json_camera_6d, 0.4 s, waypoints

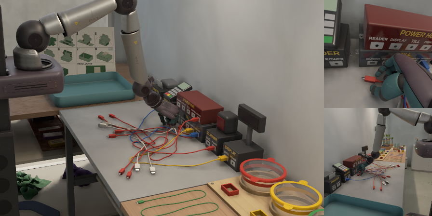R 30 63 2024, -2 72 69, 100 5 -3, 12, tips 15 28 124, 15 65 125, 6 44 74, -10 41 66, -21 39 60. Base. Camera 799, 4 -93 -36
{"arm": {"position": [0.030, 0.063, 2.024], "rotation": [0.059, -0.693, 0.719, 0.998, 0.052, -0.032], "gripper": 0.012, "thumb": [0.015, 0.028, 0.124], "index": [0.015, 0.065, 0.125], "middle": [0.006, 0.044, 0.074], "ring": [-0.010, 0.041, 0.066], "little": [-0.021, 0.039, 0.060]}, "base": [0.000, 0.000, 0.000]}

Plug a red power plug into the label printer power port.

{"arm": {"position": [0.031, 0.061, 2.029], "rotation": [-0.075, -0.684, 0.726, 0.994, 0.003, 0.106], "gripper": 0.011, "thumb": [0.015, 0.028, 0.124], "index": [0.015, 0.065, 0.125], "middle": [0.006, 0.043, 0.074], "ring": [-0.010, 0.041, 0.065], "little": [-0.021, 0.039, 0.060]}, "base": [0.000, 0.000, 0.000]}
